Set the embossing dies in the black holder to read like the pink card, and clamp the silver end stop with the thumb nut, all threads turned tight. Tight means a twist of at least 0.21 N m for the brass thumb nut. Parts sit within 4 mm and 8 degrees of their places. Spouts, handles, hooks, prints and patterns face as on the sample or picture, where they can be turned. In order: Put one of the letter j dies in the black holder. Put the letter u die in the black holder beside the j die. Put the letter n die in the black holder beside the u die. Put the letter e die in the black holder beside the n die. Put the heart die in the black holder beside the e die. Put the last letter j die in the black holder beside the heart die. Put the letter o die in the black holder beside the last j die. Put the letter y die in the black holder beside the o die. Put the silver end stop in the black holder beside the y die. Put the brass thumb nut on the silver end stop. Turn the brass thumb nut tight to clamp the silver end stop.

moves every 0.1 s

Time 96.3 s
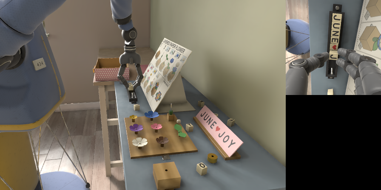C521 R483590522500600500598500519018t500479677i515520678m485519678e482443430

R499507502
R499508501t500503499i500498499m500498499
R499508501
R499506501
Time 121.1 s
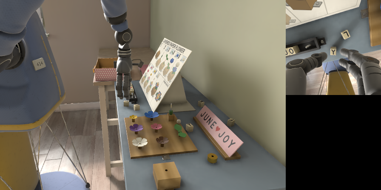C521 R479588485500600500479500402031t500472677i515527678m485526678e474437396

R499499501499538500500e504506496
R499499501499543500500
R499499501500545500500e504506496
R499499501500545500500
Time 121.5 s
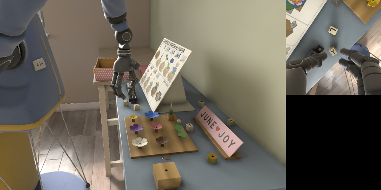C521 R479588485500600500424500435031t500472677i515527678m485526678e475439394

R499499501500543500500e504507496
R500499501500541500500
R499499501500535500500
R499499501500527500500e503504498
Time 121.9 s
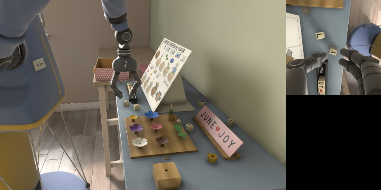C521 R479588485500600500400500490031t500472677i515527678m485526678e477442393

R499499500500518500500
R499499501500509500500
R499499501499504500500
hold
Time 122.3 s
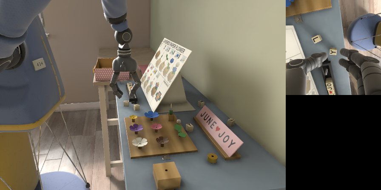C521 R479588485500600500400500508031t500472677i515527678m485526678e477442393

R499499501500500500500
hold
hold
R500503500
